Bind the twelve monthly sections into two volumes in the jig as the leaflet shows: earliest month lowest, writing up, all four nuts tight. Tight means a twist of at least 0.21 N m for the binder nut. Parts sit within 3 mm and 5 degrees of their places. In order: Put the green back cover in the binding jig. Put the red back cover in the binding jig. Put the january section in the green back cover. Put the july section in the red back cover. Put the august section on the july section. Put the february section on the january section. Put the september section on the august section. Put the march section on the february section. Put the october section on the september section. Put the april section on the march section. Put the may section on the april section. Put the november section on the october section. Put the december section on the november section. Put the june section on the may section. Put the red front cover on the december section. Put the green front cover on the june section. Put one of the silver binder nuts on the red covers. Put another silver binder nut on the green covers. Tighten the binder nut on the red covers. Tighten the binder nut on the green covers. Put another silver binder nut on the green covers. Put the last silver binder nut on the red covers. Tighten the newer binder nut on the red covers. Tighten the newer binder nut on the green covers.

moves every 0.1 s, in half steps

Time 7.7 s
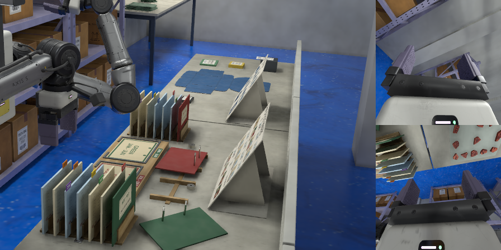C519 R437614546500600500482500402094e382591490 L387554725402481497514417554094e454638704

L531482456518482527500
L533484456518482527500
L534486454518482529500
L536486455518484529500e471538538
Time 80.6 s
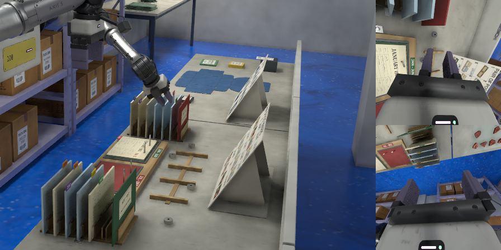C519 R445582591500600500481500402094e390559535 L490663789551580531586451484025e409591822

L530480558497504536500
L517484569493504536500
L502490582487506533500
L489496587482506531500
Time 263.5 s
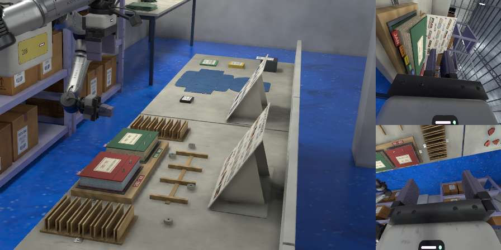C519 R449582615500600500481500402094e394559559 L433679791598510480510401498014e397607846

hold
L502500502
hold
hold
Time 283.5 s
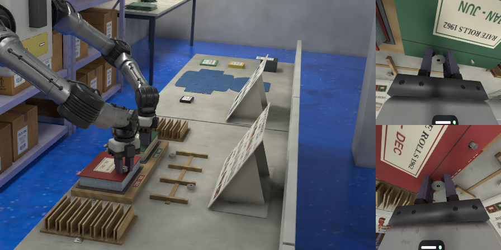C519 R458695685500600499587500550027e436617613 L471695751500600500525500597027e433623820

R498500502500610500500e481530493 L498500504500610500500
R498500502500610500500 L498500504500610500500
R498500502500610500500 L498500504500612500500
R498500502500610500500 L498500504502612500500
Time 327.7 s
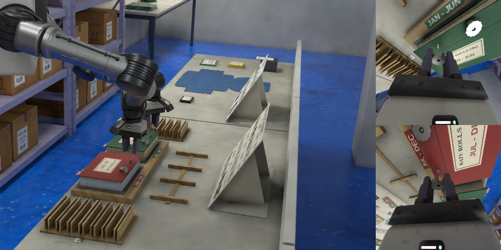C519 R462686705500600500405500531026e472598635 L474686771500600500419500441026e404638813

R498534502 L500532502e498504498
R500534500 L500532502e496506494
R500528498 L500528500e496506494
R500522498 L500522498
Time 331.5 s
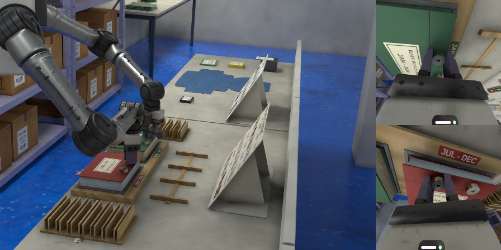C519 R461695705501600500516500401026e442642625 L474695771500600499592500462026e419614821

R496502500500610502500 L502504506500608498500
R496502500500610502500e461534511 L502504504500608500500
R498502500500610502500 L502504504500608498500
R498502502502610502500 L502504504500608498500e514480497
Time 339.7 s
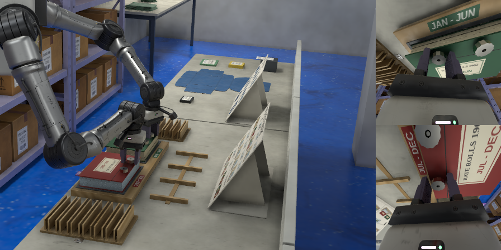C519 R461695704500600500401500513036e420659634 L474695772500600500438500421036e424606820

R500500500500494500500 L500500500500494500500
R500500500500468500500e521486486 L500500500500468500500
R502498500500438500500 L500500500500438500500
R502498498500412500500 L500500500500412500500
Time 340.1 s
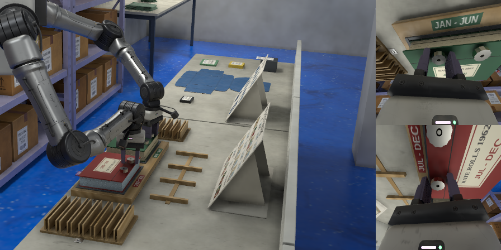C519 R462695704500600500401500490036e424657632 L474695772500600500458500409036e423607820

R500500500502398500500 L500500500500396500500e494512502
R498500500502392502500 L498500500500390500500
R500500500500390502500e550462480 L500500498500390500500
R502500500500390500500 L500500500500390500500
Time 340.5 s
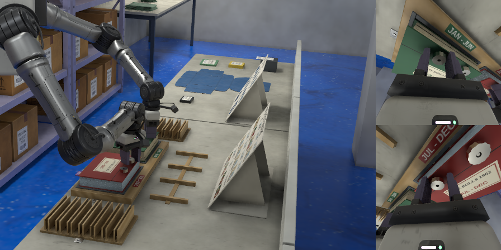C519 R461695704500600500437500423036e434650627 L474695771500600500535500406036e421610821

R502500500500390500500 L500500500500390500500
R500500500500390500500 L500500500502390500500
R500500500500390500500e541462491 L500502500500390500500e492516499
R500498500500390502500 L500500500500390500500
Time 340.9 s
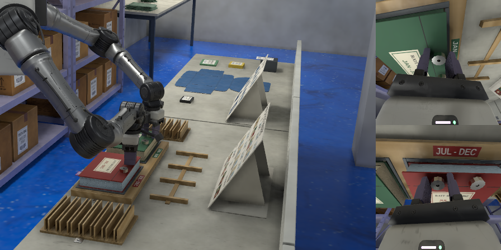C519 R462695704500600500513500401036e443642625 L474695771500600500592500461036e419614821

R500498500500390502500 L500498500500390500500
R500500500500390500500 L500500500500390500500
R500500500500390500500 L500502500500390500500
R500500500500390502500e534462501 L500502500500390500500e490516497
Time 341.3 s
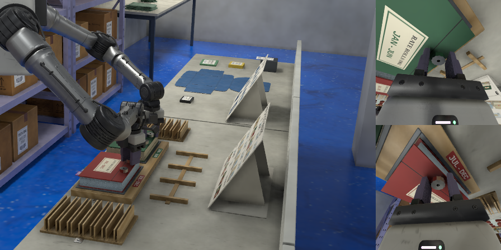C519 R461695704500600500581500442036e450635625 L474695771500600500591500540036e416619821

R500498500500390502500 L500500500500390500500
R500498500500390500500 L500500500500390500500
R498500500502392500500 L498500500500390500500
R500500500502392500500 L498500500500390500500
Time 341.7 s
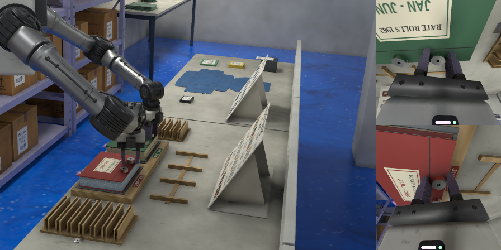C519 R461695704500600500598500519036e456627626 L474695772500600500533500594036e413623820

R502500500500390500500e529462510 L502500500500390500500e488518495
R502500500500390500500 L502500500500390500500
R502498500500390500500 L502500500500390500500
R498498500500390500500 L498500500500390500500
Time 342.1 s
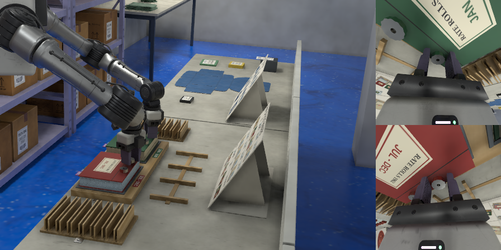C519 R462695704500600500553500585036e461620628 L474695772500600500453500588036e410628818

R498500500500390500500 L498500500500390500500e487522491
R500500500500390500500 L500500500500390500500
R502500500500390500500 L500500500500392500500
R500500500500390500500e521464520 L500502498500390500500
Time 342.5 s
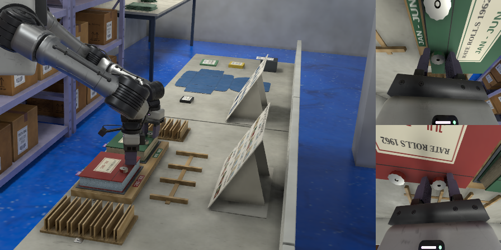C519 R462695704500600500474500597036e466613631 L474695772500600500404500527036e407633816

R498500502500396500464 L498500500500394500464
R502498500500418500500 L500500502502418500500e491516491
R500500500500450500500 L500500500502450500500
R500500500500504500500 L502500498500504500500
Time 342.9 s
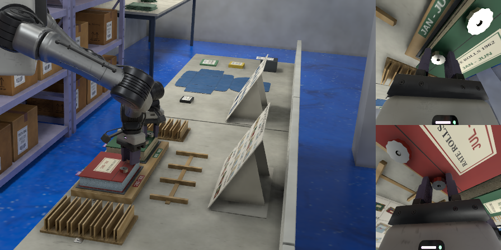C519 R462695704500600500424500565028e469607634 L474695772500600501405500467028e405637814

R500500500500554500500 L500500498500554500500
R500500500500586500500 L500500498500588500500
R500500498500604500500 L500500498498604500500e515472517
R500500498500610500500 L498500498498610500500
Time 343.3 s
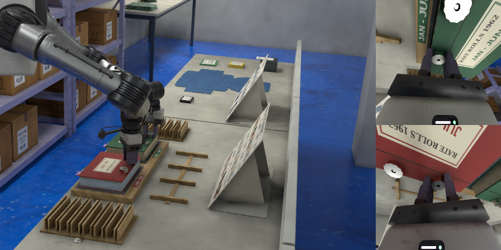C519 R461695705501600500470500595027e466612631 L474695772500600500403500522027e407633816

R500500498500610500500 L498500498500610500500
R500500498500610500500e483528487 L498500500500610500500
R500500498500610500500 L498500502500610500500
R500500498500610500500 L498500502500612500500e517470511
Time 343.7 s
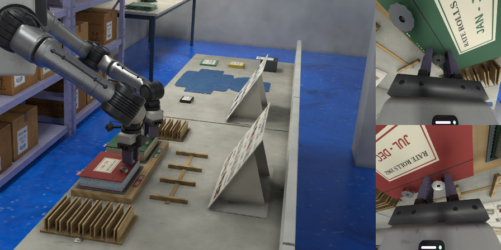C519 R461695705500600500549500587027e462619628 L474695771501600500448501586028e410628818

R500500496500610500500 L498500502500612502500
R500500496500610500500 L500500502502612500500
R500500496500610500500 L498500502502612500500
R498500496500610500500 L498500502500612500500
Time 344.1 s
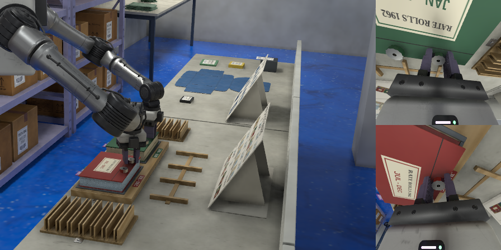C519 R462695705500600500597500524027e456627626 L474695771500600500528500596027e413623820

R498500496500610500500e475530492 L502500502500612500500e516474505
R498500496500610500500 L502500500500614500500
R498500496500610502500 L502500500500612500500
R498500496500610502500 L500500500500610500500
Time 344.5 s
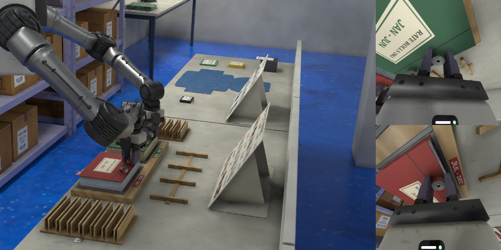C519 R462695705500600500584500446027e451634625 L474695772500600500589500546028e416618821

R498500496500610502500 L500500498500612500500e514476501
R496500496500610502500 L500500498500612500500
R496500498500610502500 L498500496500612500500
R496500498500610502500e467534506 L498500498500612500500
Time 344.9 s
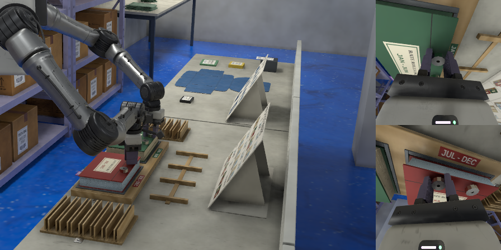C519 R462695705500600500518500402027e443642625 L474695772500600500594500466027e419614821

R496500498500610500500 L498502498500612500500
R496500498500610500500 L498502500500612502500e514478499
R496500498500610500500 L496500500500612502500
R498500498500610500500 L496500500500612500500
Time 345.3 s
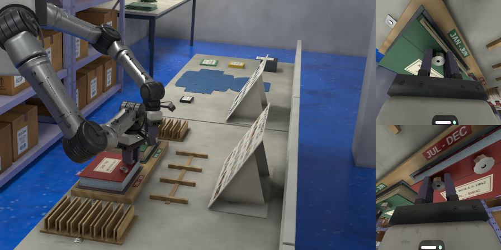C519 R462695704500600500441500420027e435649627 L474695771500600500540500408028e421610820

R498500500500610500500e456532519 L496500502500612500500
R498500500500612500500 L498502502500612500500
R498500500500606500510 L500502502500608500510
R498500500500582500509 L500500502500586500508
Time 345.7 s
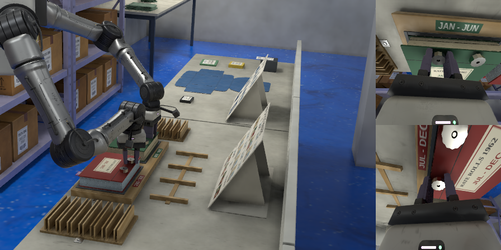C519 R462695704500600500401500487027e425656632 L474695771500600500462500407028e423607820

R498500500500556500500e477514514 L500500502500558500500e508488497
R498500500500528500500 L502500500500530500500
hold
hold
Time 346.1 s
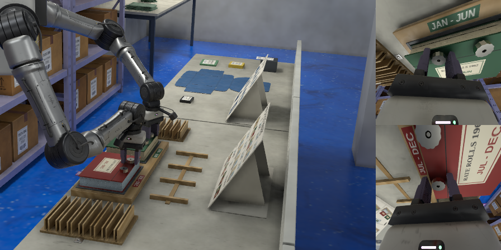C519 R462695704500600500401500514036e421658633 L474695772500600500439500421036e424605820

hold
hold
hold
R500500500500468500500 L500500500500468500500
R500500500500434500500 L500500500500434500500
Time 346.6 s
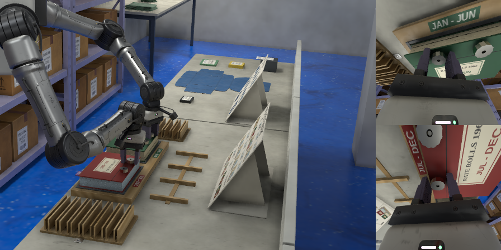C519 R461695704500600500400500504036e422658633 L474695772500600500446500416036e424606820

R502500498500412500500 L500500500502412500500
R502500500500398500500e550466474 L500500500502398500500
R500500500500392500500 L500500500500390500500
R500498500500390502500 L500500500500390500500e492512503
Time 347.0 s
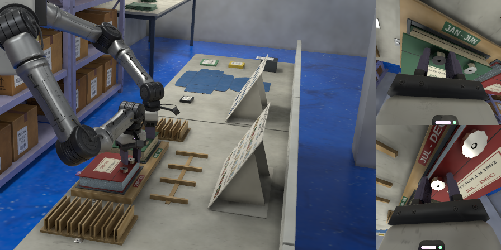C519 R462695704501600500422501437036e432651628 L474695772500600500515500401036e422609820

R500498500500390502500 L500500500500390500500
R502500498500390500500 L500500500500390500500
R500500500502390500500e541462489 L500500500500390500500
R498500500500390502500 L498500500500390500500
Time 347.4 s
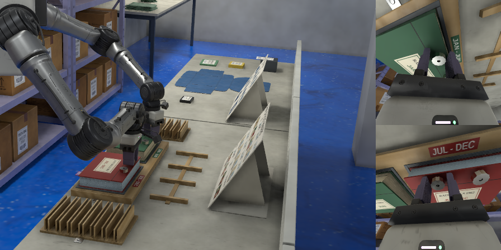C519 R462695704501600500483500401036e441644625 L474695772500600500576500435036e419613821

R500500500500390502500 L500500500500390500500
R500500500500390500500 L500500500500390500500e490516499
R500500500500392500500 L500500500500390500500
R502498500500392500500 L502500500502390500500
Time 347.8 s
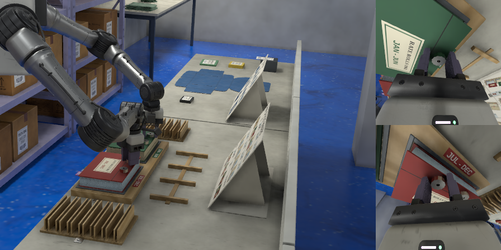C519 R461695704500600500568500426036e448636625 L474695772500600499598500521036e417617821

R502498500500390502500e534462503 L500502500500390500500
R500500500500390502500 L500500498500390500500
R500500500500390500500 L500500500500390500500e490518497
R498500500500390500500 L500500500500390500500
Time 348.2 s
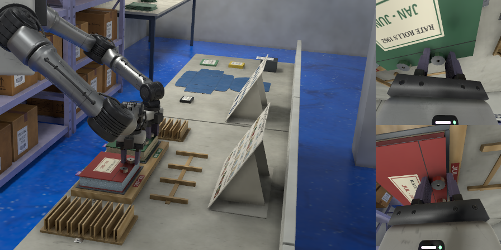C519 R462695704500600500600500499036e455629626 L474695772500600500551500586036e414621820

R500498500500390500500 L500500500500390500500
R500500500500390500500e527462510 L500500500500390500500
R500500500500390500500 L500500500500390500500
R502500500500390500500 L500500500500390500500e486520493
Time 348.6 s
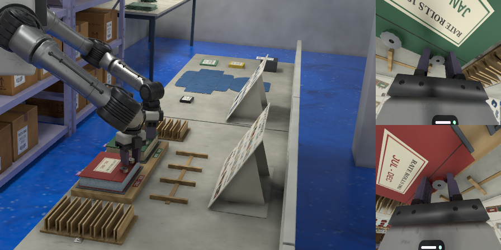C519 R461695704500600499576500565036e461621628 L474695772500600500483500598036e411626819

R500500500500390502500 L498500500500390500500
R500498500500390502500 L500500500500390500500
R500498500500390500500 L500502500500390500500
R500500500500390500500 L500500500500390500500e489522489
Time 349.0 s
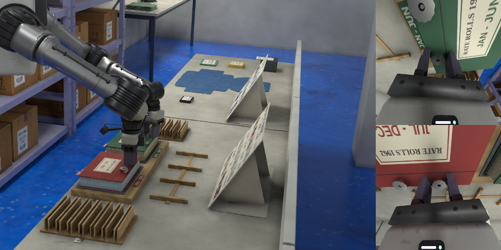C519 R462695704500600500495500600036e465614630 L474695772500600500411500546036e408632817

R500500500500390500500 L500500500500390500500
R500500502500396500464 L500500500500396500464
R500500500500418500500 L500500500500418500500
R500500500500450502500 L498500500502450500500
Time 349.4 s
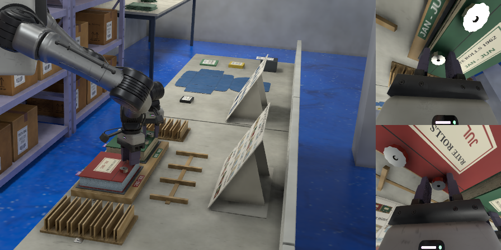C519 R462695704501600500433501574036e468608634 L474695772500600500402500480036e405637814

R500498500500504502500e504492502 L500500500502504500500
R500498500500552500500e495510492 L500500498500552500500e511482511
R500500500500586500500 L502500500498586500500
R500500500500604500500 L500500500500604500500
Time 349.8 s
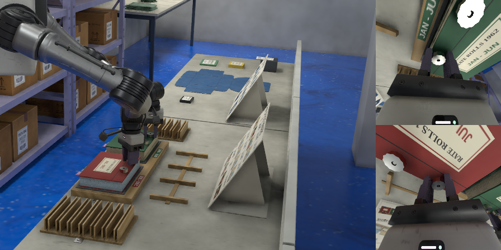C519 R461695704500600500443500582027e467610633 L474695772500600500400500492028e406634815

R500500500500610500500 L498500498500612500500
R500500498500610500500 L498500500500612500500e517472515
R500500498500610500500 L498500500500610502500
R500500498500610500500 L498500502500612502500
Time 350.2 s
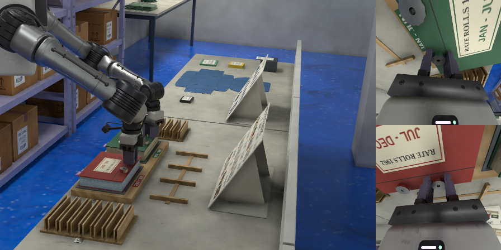C519 R461695705500600500530500595027e463618629 L474695772500600500432500574027e410629818

R500500496500612500500e481528489 L498500500500612500500
R500500496498610500500 L498500502500612500500
R500500496498610500500 L498500502500612500500e515472509
R500500496498610500500 L498500502500610500500
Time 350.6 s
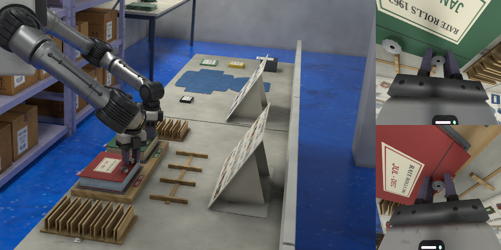C519 R462695705500600500585500552027e458624627 L474695771501600499497501600028e413624820

R498500496500610500500 L500500502500612500500
R498500496500610500500 L500500502500612500500
R498500496500610502500 L500500500502612500500
R498500496498610502500 L500500500502612500500e518474501
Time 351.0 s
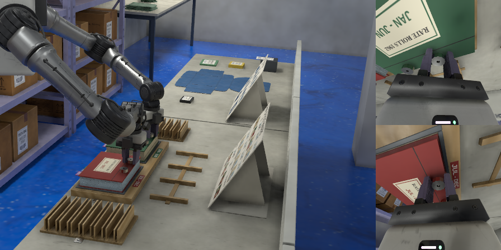C519 R462695705500600500593500464026e452632625 L474695772500600500578500563027e415620820

R498500498500610502500 L502500498500612500500
R498500498500610500500e470530500 L500500498498612500500
R498500498500610500500 L500500498500612500500
R496500498500610500500 L498500498500612500500
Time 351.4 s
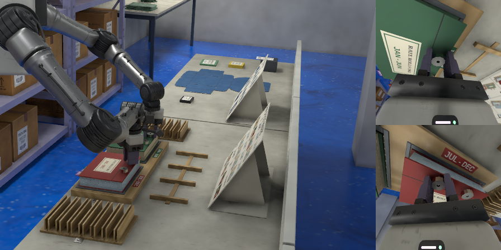C519 R462695705500600500538500407026e445639625 L474695772500600500599500487028e418615821

R496500498500610500500 L498500498500612500500
R496500498500610502500e465534505 L498502500500612500500e514478499
R498500498500610502500 L496502498500614500500
R498500498500610500500 L496502500500612502500
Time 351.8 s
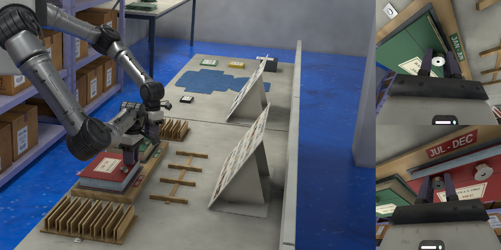C519 R462695705500600500458500409026e438647626 L474695772500600500558500418028e421611820

R498500498500610500500 L496502500500612502500
R498500498500610500500e457534517 L498500502500612500500
R498500498500610500500 L498500502500612500500
R498500498500606500510 L500500502500608500510e512480497
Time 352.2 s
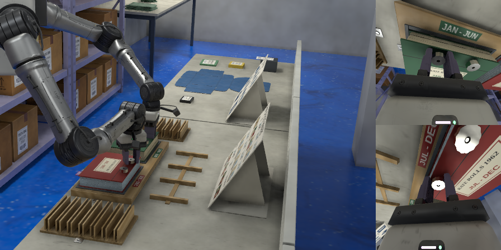C519 R462695705500600500405500468026e428654630 L474695771500600500480500402028e423608820

R498500498500584500500 L500500502500584500508
R498500498500556500500 L500500502500556500500
R498500498500528500500 L500500502500530500500
R498500502500508500500
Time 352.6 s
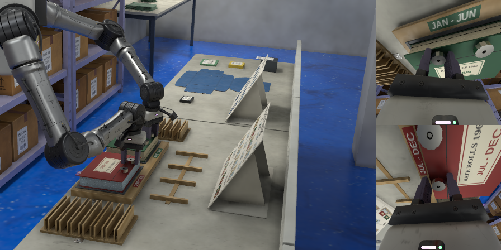C519 R462696704500600500401500513036e421658633 L474696772500600500439500420036e424606820

L502500500
hold
hold
hold
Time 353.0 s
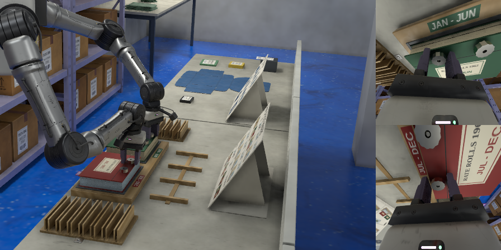C519 R462695704500600500401500513036e421658634 L474696772500600500439500421036e424606819

R500500500500468500500 L500500500500468500500
R500500500500434500500e536478479 L500500500500434500500
R502500498500410500500 L500500500500412500500
R502498498500398500500 L500498500502398500500
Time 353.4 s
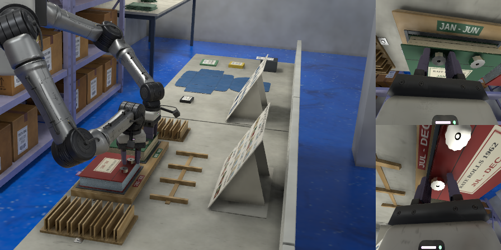C519 R462695704500600500407500463036e427655630 L474695772500600500485500401036e423607820

R500500500500392500500e548462478 L498500500502392500500e492512501
R498500500500390500500 L500500500500390500500
R500500500500390502500 L502500500500390500500
R500500500500390502500 L500500500500390500500
